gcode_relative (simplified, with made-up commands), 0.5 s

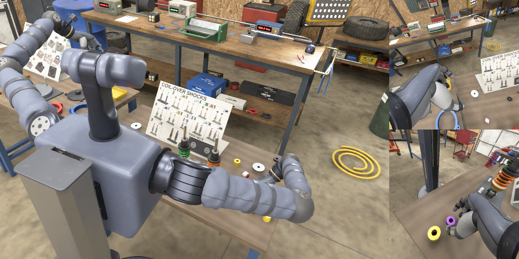R 387 -397 798, -38 -10 -92, -27 96 0, 27, tips 15 18 124, 15 76 125, 6 43 75, -10 40 66, -21 39 60. L 580 482 1182, 0 -45 -89, -100 1 0, 47, tips 15 -4 124, 15 -89 125, 6 -43 74, -10 -40 66, -21 -39 59. Base. Camera -372 -400 1687, 75 29 -60, 39 -92 5

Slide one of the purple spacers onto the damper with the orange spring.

T1 G91 G1 X0.2 Y-0.1 Z-20.7 A-0.3 B-0.5 C0.0 S21.2
T1 M100 (thumb) 0.3 4.7 -0.2
T1 M100 (index) 0.1 -5.0 0.5
T2 G91 G1 X0.0 Y0.0 Z0.0 A0.0 B0.0 C0.0 S47.6
